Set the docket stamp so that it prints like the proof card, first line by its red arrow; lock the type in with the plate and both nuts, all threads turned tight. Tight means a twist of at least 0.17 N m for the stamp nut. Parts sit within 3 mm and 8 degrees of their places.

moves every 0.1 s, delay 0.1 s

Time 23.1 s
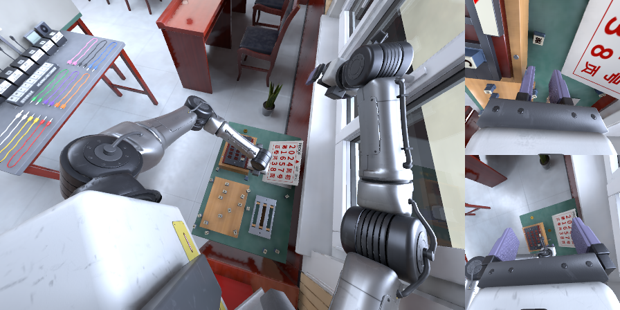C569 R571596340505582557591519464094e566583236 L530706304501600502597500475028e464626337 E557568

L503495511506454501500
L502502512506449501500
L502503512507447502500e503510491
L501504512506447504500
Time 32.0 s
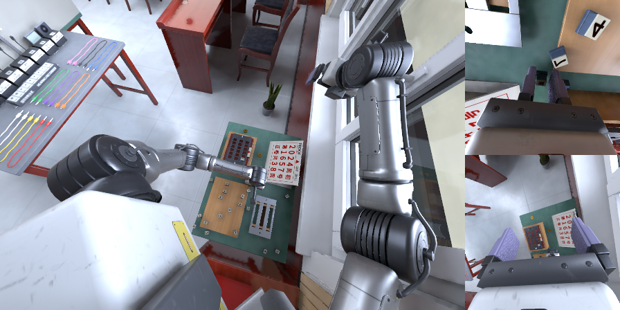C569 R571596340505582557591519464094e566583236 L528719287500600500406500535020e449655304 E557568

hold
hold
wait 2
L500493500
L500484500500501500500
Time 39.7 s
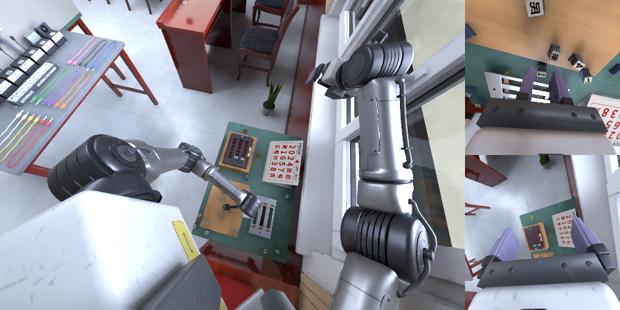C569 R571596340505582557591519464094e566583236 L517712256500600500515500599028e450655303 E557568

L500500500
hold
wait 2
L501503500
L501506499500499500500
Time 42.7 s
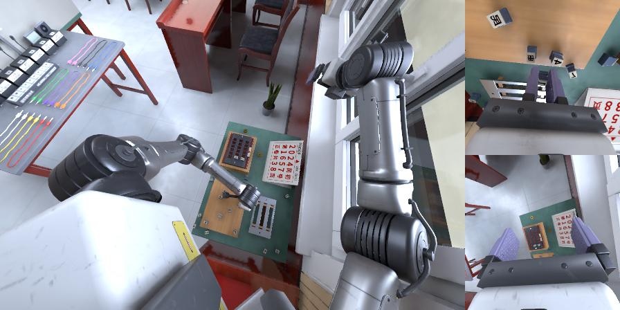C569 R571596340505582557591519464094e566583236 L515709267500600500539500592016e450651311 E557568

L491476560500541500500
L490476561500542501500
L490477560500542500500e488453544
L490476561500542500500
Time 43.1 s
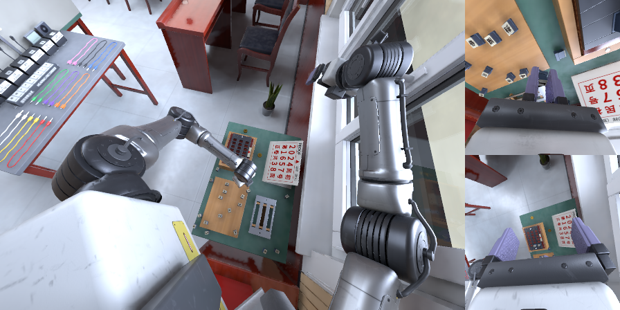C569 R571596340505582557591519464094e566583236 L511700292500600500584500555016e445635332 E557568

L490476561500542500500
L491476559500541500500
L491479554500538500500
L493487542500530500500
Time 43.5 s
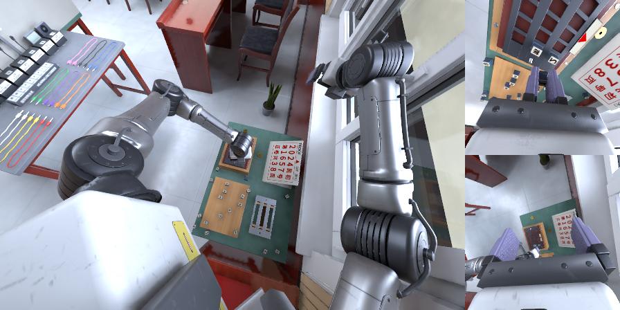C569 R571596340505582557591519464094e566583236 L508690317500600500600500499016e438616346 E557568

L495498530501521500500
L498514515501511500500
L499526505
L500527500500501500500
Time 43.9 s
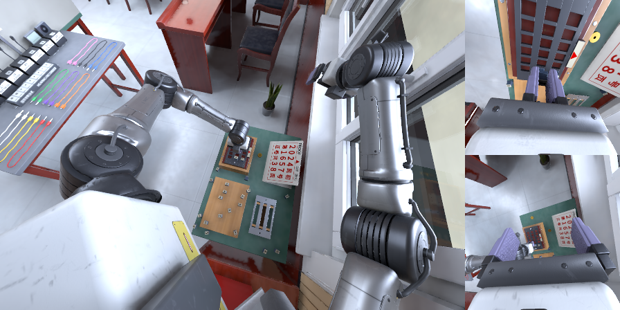C569 R571596340505582557591519464094e566583236 L506691328500600500596500473016e435609349 E557568

L500519499
L500509500
hold
hold
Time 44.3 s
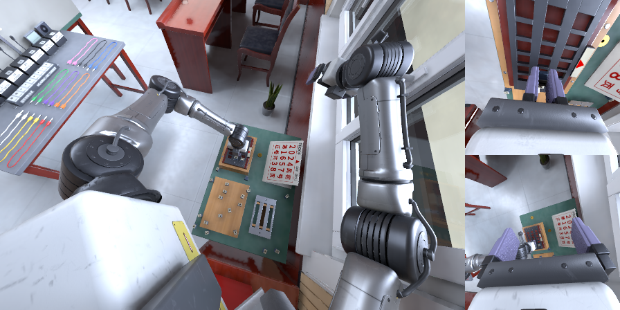C569 R571596340505582557591519464094e566583236 L506698327500600500596500473016e436613348 E557568

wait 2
L501501500497500499500
L501502500492500497500
L500503500491500496500
L499503500
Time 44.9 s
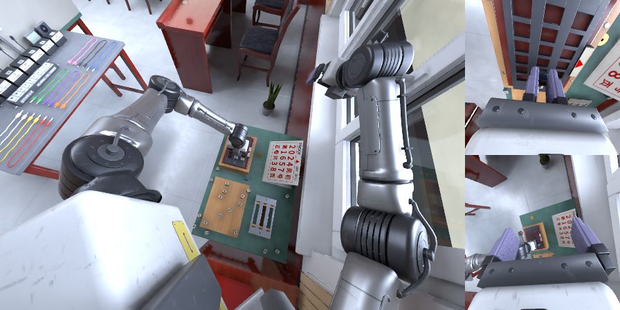C569 R571596340505582557591519464094e566583236 L506698327502600495596497473016e436613348 E557568

L499503501
L499502503
L498502504501500501500
L498502502504500502500
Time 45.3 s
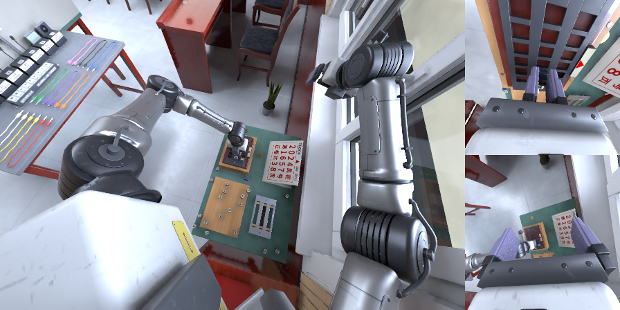C569 R571596340505582557591519464094e566583236 L506699328504599490596493473016e435613348 E557568

L499503501507500503500
L500504500507500503500
L501503499505500502500
L501503499503500501500
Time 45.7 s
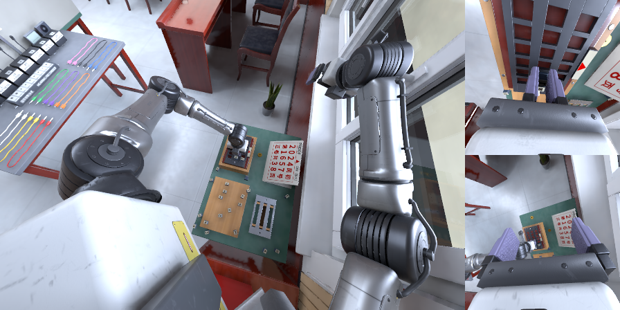C569 R571596340505582557591519464094e566583236 L506700328501600497596498473016e436614347 E557568

hold
L500502500
hold
hold
L500501500500500500510
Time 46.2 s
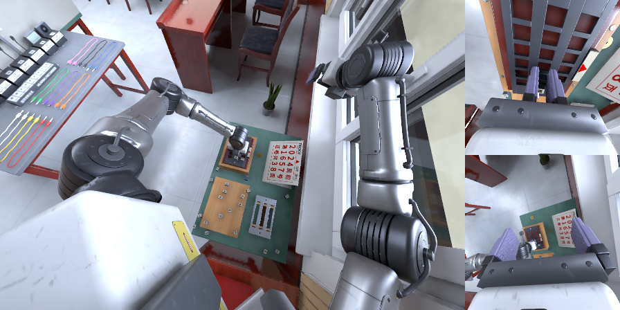C569 R571596340505582557591519464094e566583236 L506701327500600500596500473016e437615347 E557568

L500501500500500500508
hold
hold
hold
hold
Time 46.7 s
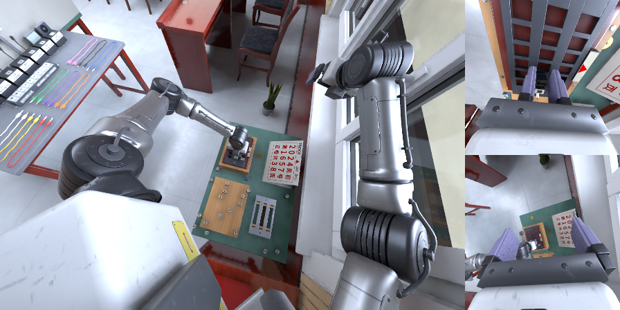C569 R571596340505582557591519464094e566583236 L506701327500600500596500473024e437615347 E557568

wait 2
L500493500
L501484499500500500504
L504473498500499500500
L508467493500497499500
L518474484500493498500
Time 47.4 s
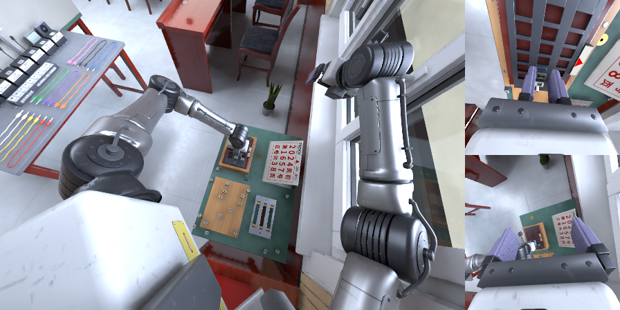C569 R571596340505582557591519464094e566583236 L506695327500600500596500473024e436612348 E557568

L528488475499490498500
L539503465499487497500
L544512461500485496500
L545517459500484496500e543529478
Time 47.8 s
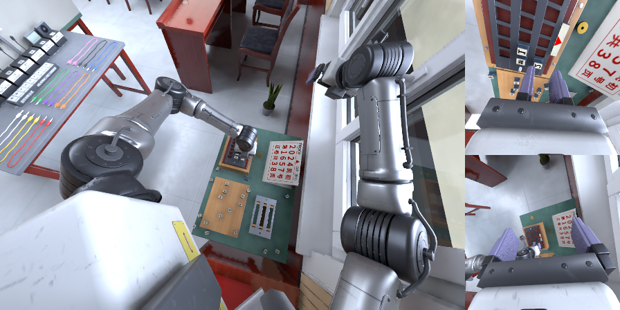C569 R571596340505582557591519464094e566583236 L517689318504600499599496486028e444616346 E557568

L545518459500484496500
L546517459500484496500
L545517459500484496500
L545516459501484495500
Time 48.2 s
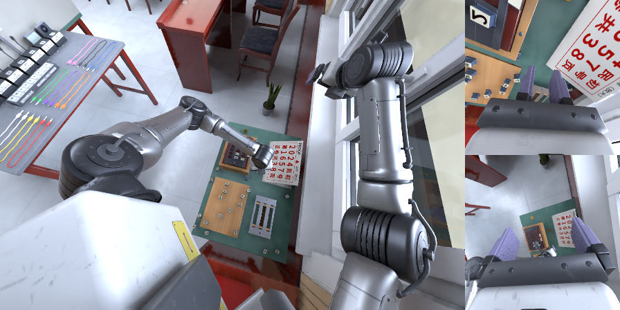C569 R571596340505582557591519464094e566583236 L536696301509600501599491509028e461628336 E557568

L545517460501484495500
L545517460501484496500
L544517461501484496500
L542519462502485496500
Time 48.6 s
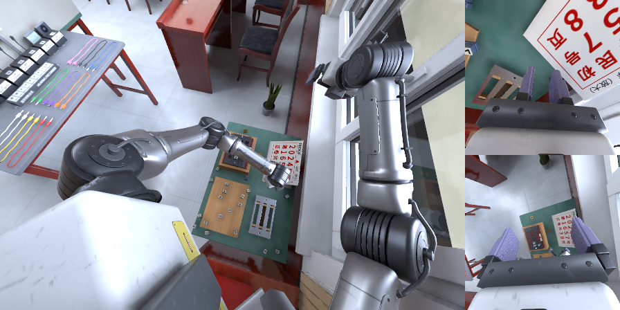C569 R571596340505582557591519464094e566583236 L554703284514599504594485531028e478638319 E557568

L537522467502487496500
L527517476501491497500
L516510486501494498500
L507504495
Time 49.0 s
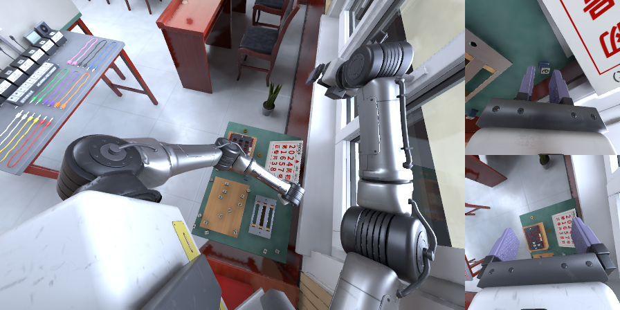C569 R571596340505582556591519464094e566583236 L570711270517598509586480548028e491642300 E557568

hold
hold
hold
hold
hold
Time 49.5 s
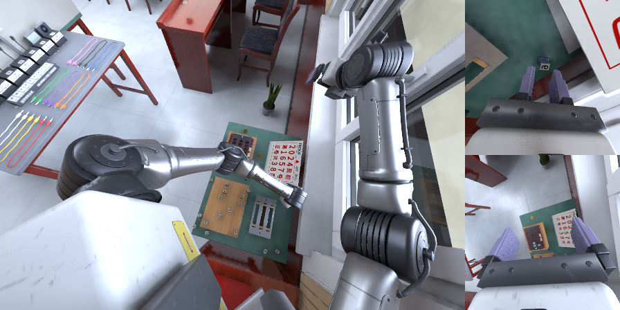C569 R571596340505582557591519464094e566583236 L571712269518598510584479550028e493642298 E557568

L502503501
L503506502500501500500
L504511502
L503514502
L502513501
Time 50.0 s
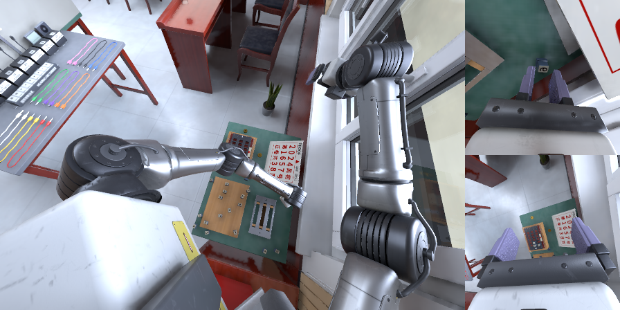C569 R571596340505582557591519464094e566583236 L573715270518598510585479549028e494642296 E557568

L501509501
hold
hold
hold
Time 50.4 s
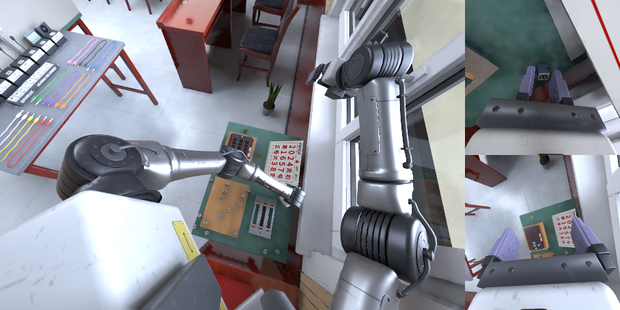C569 R571596340505582557591519464094e566583236 L573719270518598510585479549028e495642294 E557568

L500500500500500500479
hold
hold
hold
hold
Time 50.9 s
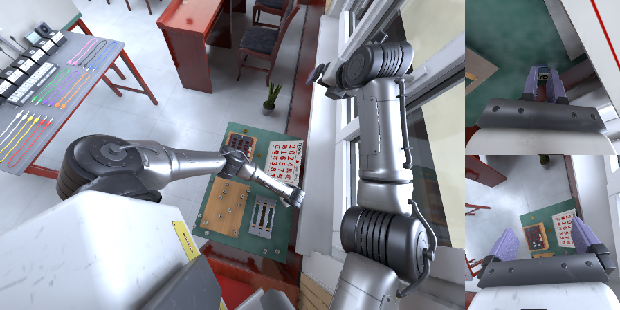C569 R571596340505582557591519464094e566583236 L573719270518598510585479549018e495642294 E557568

hold
hold
hold
L499493501500499500500
L497484504500497500500
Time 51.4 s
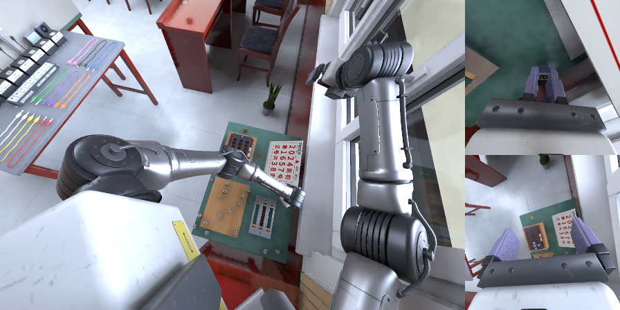C569 R571596340505582557591519464094e566583236 L573718270518598510585479549017e495642294 E557568

L489473512500489501500e489497523
L479468521499479502500e481498530
L467472532498467502500
L458480540497458503500
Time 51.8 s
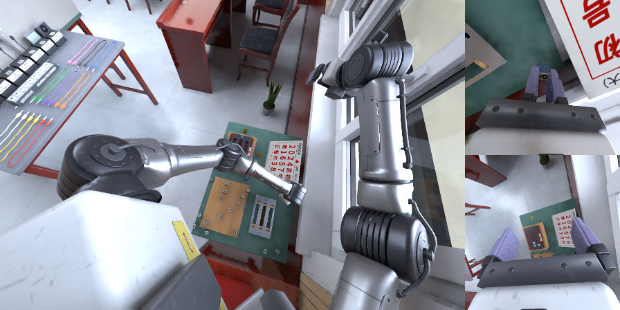C569 R571596340505582557591519464094e566583236 L569709274515598512576480562016e490642302 E557568

L452484544496453503500
L452484545496452502500
L452485545496452501500
L453485544495452501500
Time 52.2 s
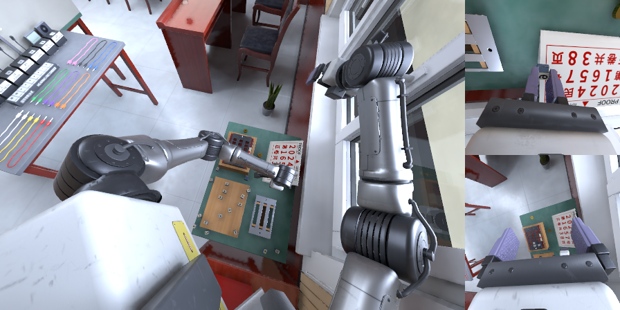C569 R571596340505582557591519464094e566583236 L551701291504599513526486596016e472645313 E557568

L452485544495452500500
L453484544496452500500
L453485544496452499500e450497512
L454486543496452498500e451495510
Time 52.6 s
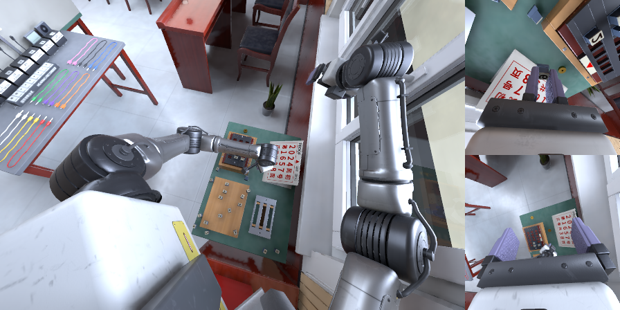C569 R571596340505582557591519464094e566583236 L531694310497600507459493591016e452646319 E557568

L455489542497454498500
L459495539498458498500
L469509531499467498500
L478521522499476498500
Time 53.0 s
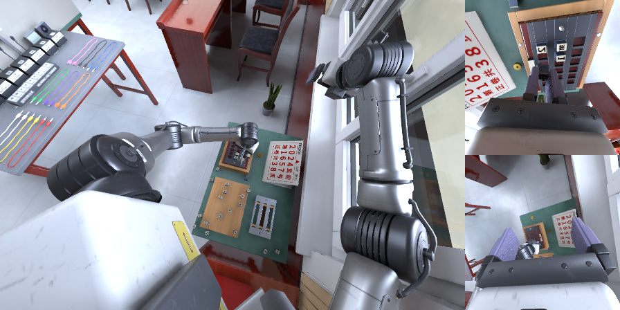C569 R571596340505582557591519464094e566583236 L513689327498600501412498548016e432644322 E557568

L489523510500488499500
L496518503
L500509500
L500503500500500500500
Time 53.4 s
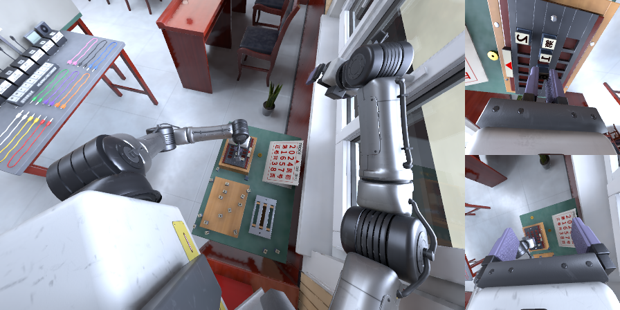C569 R571596340505582557591519464094e566583236 L507697333500600500404500527016e427645319 E557568

L500500500
hold
hold
hold
L500500500499500499500
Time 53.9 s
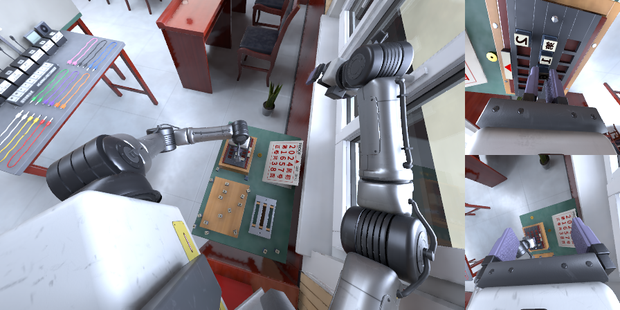C569 R571596340505582557591519464094e566583236 L507698333500600500404500527016e427645319 E557568

L500501499495499497500
L500502499491499496500
L500503499493500497500
L500503501
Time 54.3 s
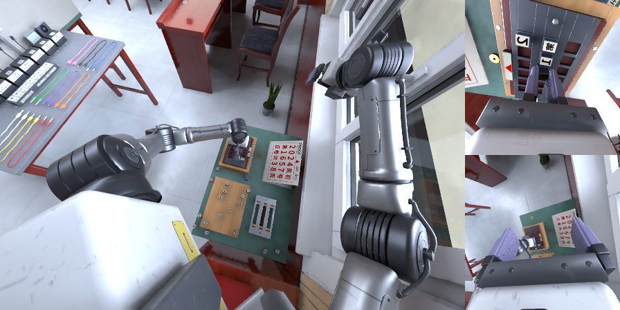C569 R571596340505582557591519464094e566583236 L507698332504600492404506526016e426645319 E557568

L499503502
L498502504
L497502504503500502500
L499502501506500503500
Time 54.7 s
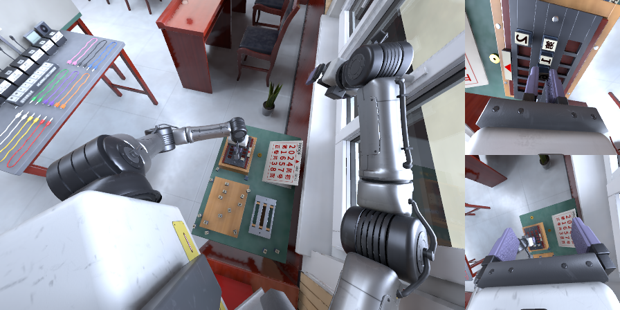C569 R571596340505582557591519464094e566583236 L507699333504599490404507527016e426645319 E557568

L501502500507500503500
L502502499506500502500
L501503499504500501500
L501504499
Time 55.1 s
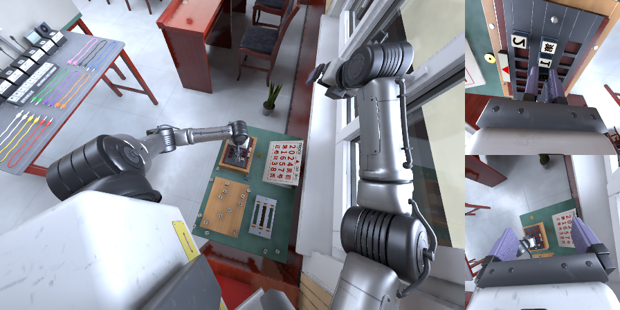C569 R571596340505582557591519464094e566583236 L507700333500600499404501527016e427645319 E557568

L501503499
hold
hold
L500500500500500500500
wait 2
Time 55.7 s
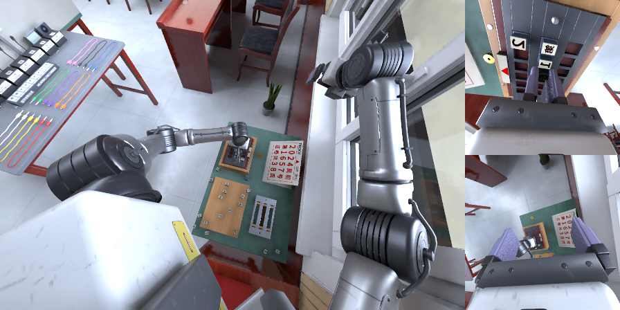C569 R571596340505582557591519464094e566583236 L507701333500600500404500527016e427646318 E557568

hold
L501500500500500500510
L501500500500500500508
hold
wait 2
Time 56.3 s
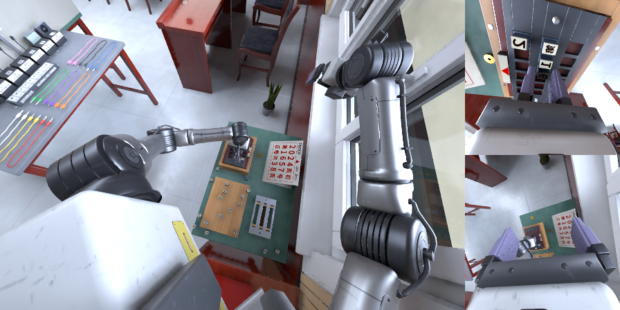C569 R571596340505582557591519464094e566583236 L507701333500600500404500527026e427646318 E557568

hold
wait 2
L499494498500501500500
L499487495500503500504
L496481487500512500500
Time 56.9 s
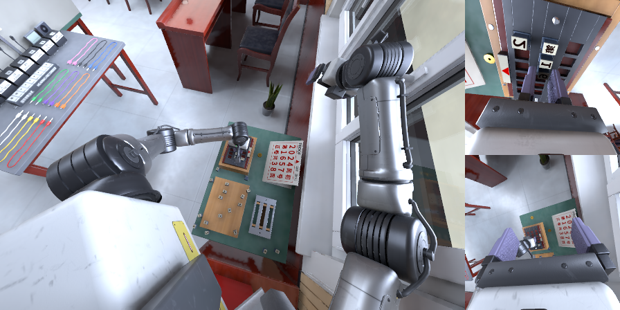C569 R571596340505582557591519464094e566583236 L507700332500600500404500528024e427646318 E557568

L494481477500523500500
L490490464500536500500
L487501455500546500500
L485509449499552500500
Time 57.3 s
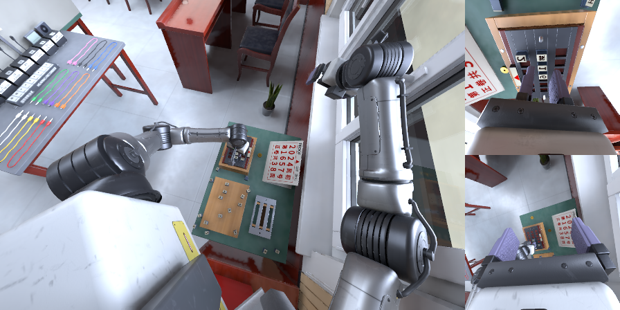C569 R571596340505582557591519464094e566583236 L505693323500600501417500555028e423643321 E557568

L484511447499554500500
L484511447500553500500
L485511447500554500500
L485511447500554501500
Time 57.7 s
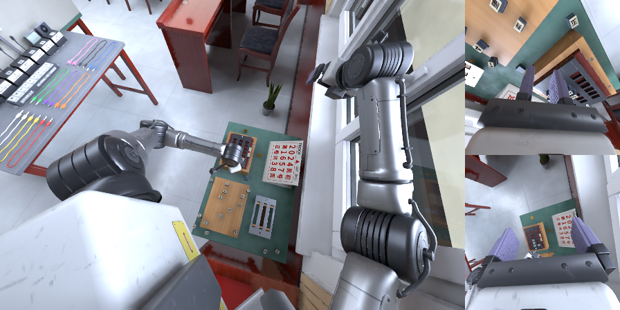C569 R571596340505582557591519464094e566583236 L498697302501600500477500597028e420640323 E557568

L485510447500554500500
L485510447500553500500
L485510447500553500500
L485510447499554500500
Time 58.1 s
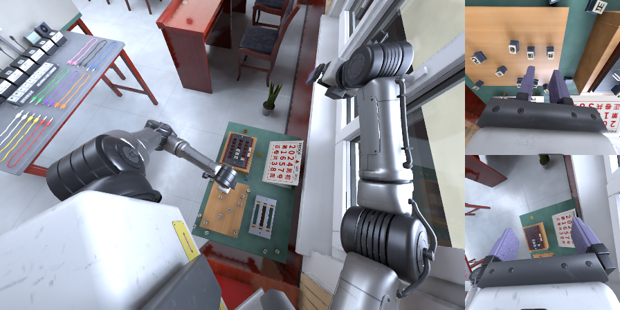C569 R571596340505582557591519464094e566583236 L492702280500600501552499585028e423642322 E557568

L485511448499553501500
L486514451500550501500
L488517457500544500500
L491513468500533500500
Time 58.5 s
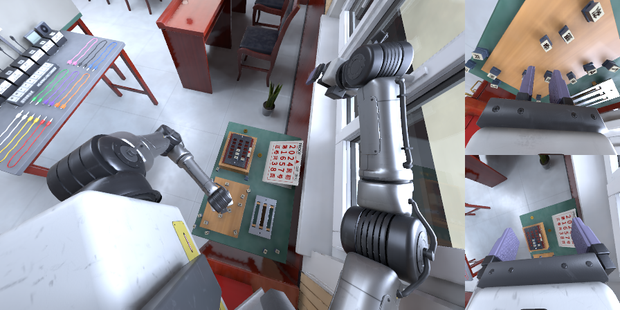C569 R571596340505582557591519464094e566583236 L486706259500600500596500527028e431647318 E557568

L494507481500521500500
L497502491
L499501497500503500500
L500500500
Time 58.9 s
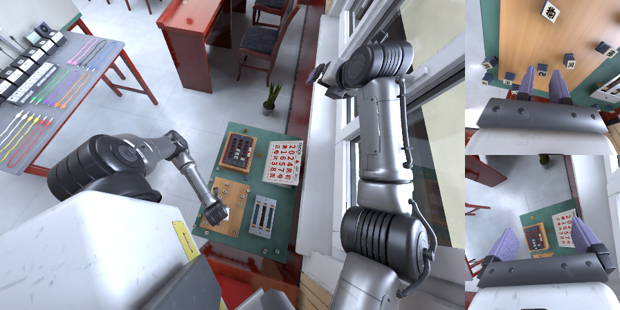C569 R571596340505582557591519464094e566583236 L483710249500600500600500493028e436650314 E557568

hold
hold
hold
hold
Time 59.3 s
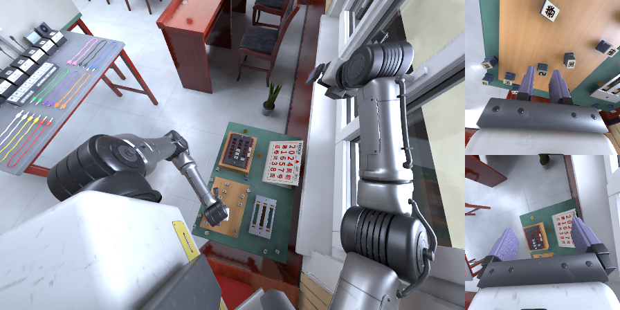C569 R571596340505582557591519464094e566583236 L483710249500600500600500492028e436650314 E557568

L500503500
L501507500499499500500
L501512499
L501514499
L500512500
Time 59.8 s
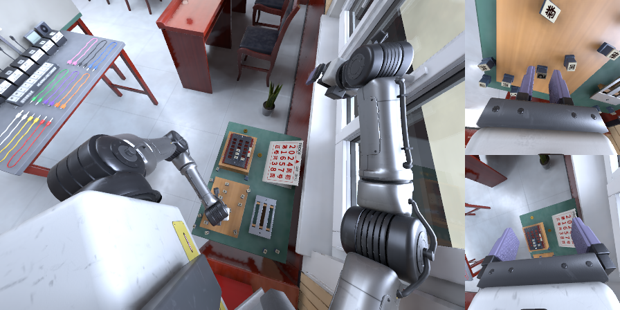C569 R571596340505582557591519464094e566583236 L483713249500600500600500493028e436650314 E557568

L500508500
L500504500
hold
hold
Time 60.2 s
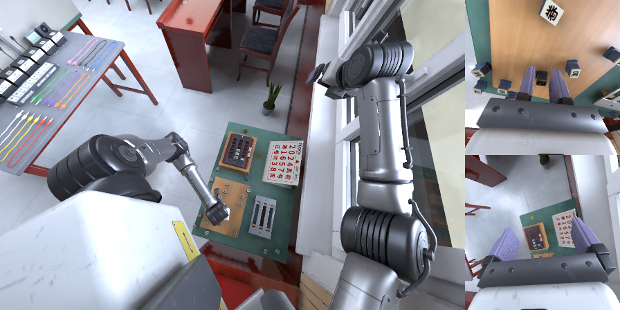C569 R571596340505582557591519464094e566583236 L483717249500600500600500493028e436651313 E557568

L500500500500500500479
hold
hold
hold
hold
